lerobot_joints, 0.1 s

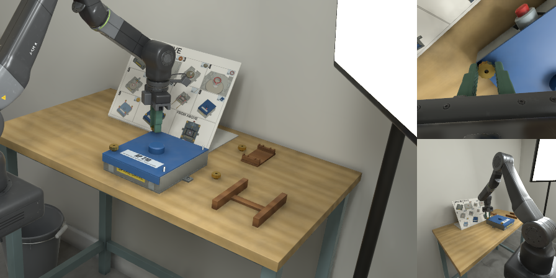R joints 12 43 81 0 56 -159, 564 -173 72, 0 -1 -100, -54 -84 1, 26. Torso joints 467. Base. Camera -645 -1076 716, 79 46 -41, 54 -84 9
{"j1.pos": 11.7, "j2.pos": 42.7, "j3.pos": 80.9, "j4.pos": -0.5, "j5.pos": 56.3, "j6.pos": -158.8, "grip.pos": 23, "t1.pos": 467.0, "forward.pos": 0.0, "left.pos": 0.0, "turn_left.pos": 0.0}

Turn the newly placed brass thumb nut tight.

{"j1.pos": 11.6, "j2.pos": 42.6, "j3.pos": 81.1, "j4.pos": -0.6, "j5.pos": 56.0, "j6.pos": -134.6, "grip.pos": 0, "t1.pos": 467.0, "forward.pos": -0.1, "left.pos": 0.0, "turn_left.pos": 0.0}
